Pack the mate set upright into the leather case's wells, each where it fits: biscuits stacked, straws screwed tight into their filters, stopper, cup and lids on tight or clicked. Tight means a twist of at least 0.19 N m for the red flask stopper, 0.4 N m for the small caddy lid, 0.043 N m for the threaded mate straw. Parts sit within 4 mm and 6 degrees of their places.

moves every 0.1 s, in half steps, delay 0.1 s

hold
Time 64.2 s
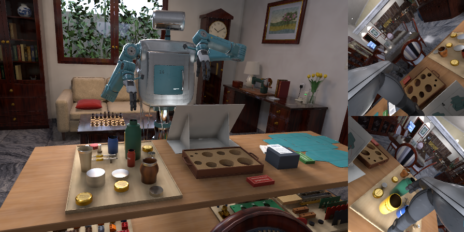C516 R451583580500600500526500403096t515488623i523605624m506606625e405581643 L542537578500600500474500597096t515512623i523394624m506394625e600506633

hold
Li501500500
Li502500500m501500500
Li502500500m502500500
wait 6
Ri501500500
Ri502500500m501500500
Rm502500500
Rm502500500
hold
Ri501500500
hold
hold
R500494498 L500486500
R500490498 L500466500
L500464500
hold
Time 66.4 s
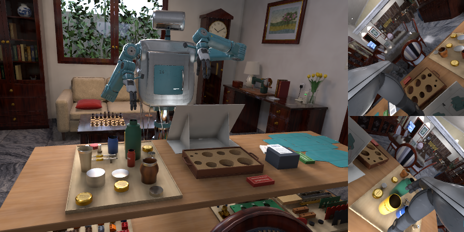C516 R451582580500600500526500403096t515488623i524605624m506606625e405581642 L542533578500600500474500597096t515512623i523394624m506394625e599503633

L500496500
hold
hold
R491484482 L500486500
R481468463t500502501i500494501m500497500 L500474500
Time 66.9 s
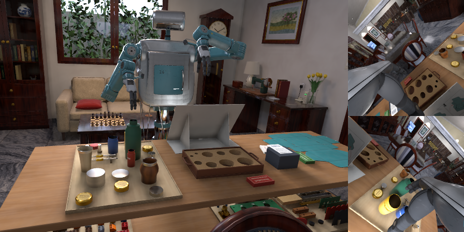C516 R451582580500600500526500403096t515488623i524605624m506606625e405581642 L542532578500600500474500597096t515512623i523394624m506394625e599503633

R470450439t500504501m500495500e468458427 L500470500
R460438423t500505501m500495500e439428414 L500474500
R453430412t500502501m500499500e423404415 L498482500
R451430408t500510503i500495501m500496501e436404428
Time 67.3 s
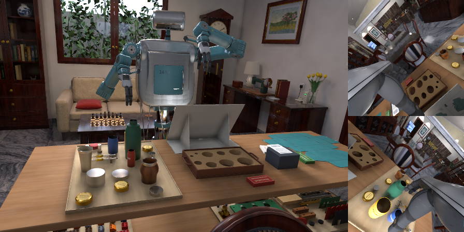C516 R445572569500600500526500403095t515491624i524599625m506602625e399572628 L542526578500600500474500597096t515512623i523394624m506394625e599500633

R451436408t500501500i499500500m500498500e468424441 L500500500
R455444411t500505501i500497500m500497500
R459462417t500514502i500493501m500493500
R460482425t500498500i500502500m500501500
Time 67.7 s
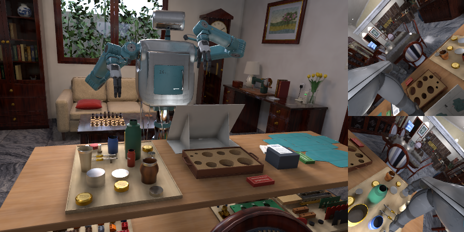C516 R435559550500600501526501403088t515495625i523597626m506599626e392556615 L542526578500600500474500597096t515512623i523394624m506394625e598500633

R472508447t500494498
R485526472
R494524488m500501500
hold
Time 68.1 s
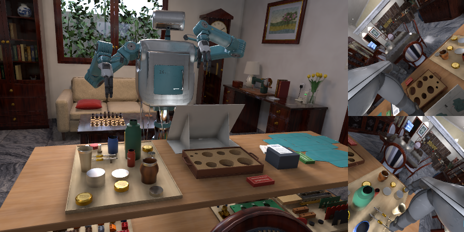C516 R429559538500600501526501403088t515496625i524599626m506599626e393553611 L542526578500600500474500597096t515512623i523394624m506394625e598500633

hold
R500502502
hold
hold
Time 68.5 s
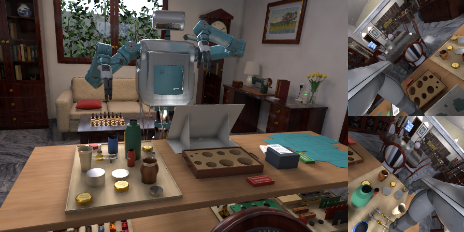C516 R429560538500600500526500403090t515494624i524599626m506600626e392553612 L542526578500600500474500597096t515512623i523394624m506394625e598500633

R500504500 L500504500
R500514498e498510498 L500514498e498526492
R500526498e494524498 L500528498e494552486
R502540498e492536498 L500542498e495570484
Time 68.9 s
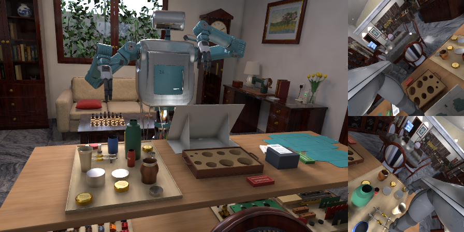C516 R429562538500600500526500403090t515494624i524599626m506599626e392554612 L542527578500600500474500597096t515512623i523394624m506394625e598502632

R502550498e492542500 L500550498e497574484
R500558500e494546502 L500556500e497576484
R500552502e494544502 L500552500e496568486
R500544500e494540498 L500544500e496558488
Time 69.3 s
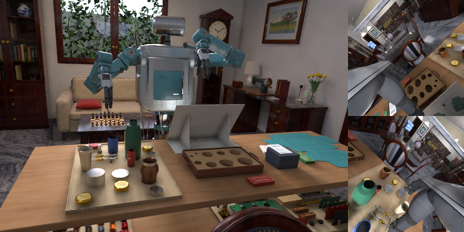C516 R429572538500600500526500403090t515494624i524599626m506599626e391563612 L542537577500600500474500597096t515512623i523394624m506394625e597517629

R500542500e494540496 L500542500e496556488
R500542500e496542496 L500542500e496556486
R500542500502500500500e496540496 L500542498502500500500e496556486
R500542500e494538496 L500542500e496554486
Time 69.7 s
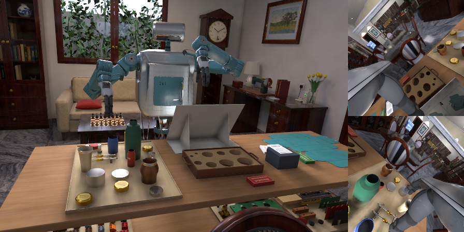C516 R429581538500600500526500403090t515494624i524599626m506599626e389572612 L542546577500600500474500597096t515512623i523394624m506394625e597529626

R500542500e492538498 L500542500e496556486
R500540500e492540498 L500540500e498554486
R500540500e492540498 L500540500e500546488
R500538500e490538498 L500538500e504538490
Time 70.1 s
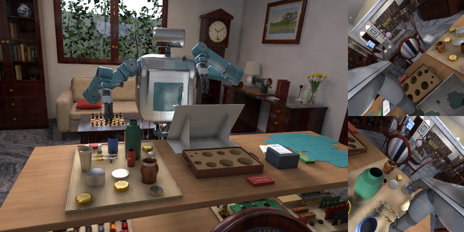C516 R429590538500600501526501403090t515494624i524599626m506599626e388580611 L542555577500600501474499597096t515512623i523394624m506394625e596541623

R500530500498500500500e490532496 L500530502e504530490
R500516502e490520496 L500518502e502518492
L500504502498500500500
hold
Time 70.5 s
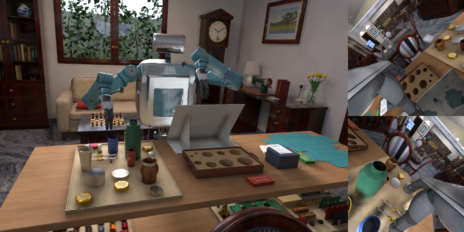C516 R429596538500600500526500403090t515494624i524599626m506599626e386586610 L542561577500600501474499597096t515512623i523394624m506394625e597547621

hold
hold
hold
R509506480 L512478502e512472510
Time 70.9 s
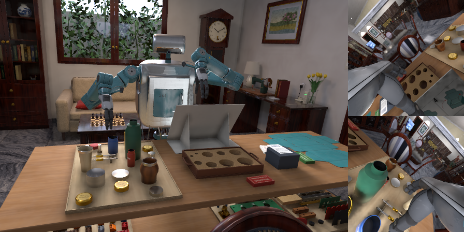C516 R429596538500600500526500403090t515494624i524599626m506599626e386586610 L542561578500600500474500597096t515512623i523394624m506394625e597547621

R521512459 L530454507500502500500e531442529
R534520433 L566444516500506500500e560426562
R543528415 L597450523502508500500e585434595
R549534406 L621460530500508500500e588454615
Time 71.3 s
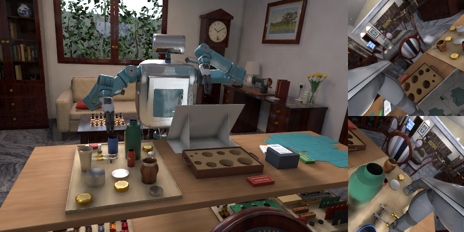C516 R433598530500600500526500403090t515494624i523599626m506599626e392587605 L548554579500600500476500597096t515512623i523394624m506394625e604538628

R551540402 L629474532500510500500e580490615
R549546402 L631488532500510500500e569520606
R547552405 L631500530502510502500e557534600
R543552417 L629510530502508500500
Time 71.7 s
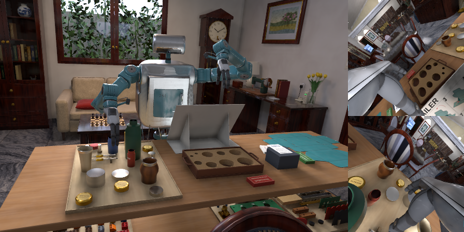C516 R444608508500600501526501403090t515494624i523599626m506599626e412585590 L578548586500600500483500599096t515512623i523394624m506394625e623536656

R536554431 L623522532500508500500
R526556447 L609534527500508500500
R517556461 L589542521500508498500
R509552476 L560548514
